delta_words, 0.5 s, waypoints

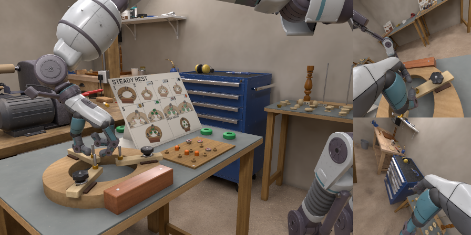R 532 -200 1515, 0 100 0, -5 0 100, 119, tips 21 -14 152, 30 130 154, 6 130 155. L -222 283 710, -1 100 1, -99 -1 12, 10, tips 24 -37 133, 26 -80 136, 9 -54 93. Base. Camera 373, 0 24 97, 100 0 0

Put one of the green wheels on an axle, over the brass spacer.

R right 0t500500500m500500500 L up 34 near 1 tipaway 0 open 1t500501500i500500500m500500500 B500500500
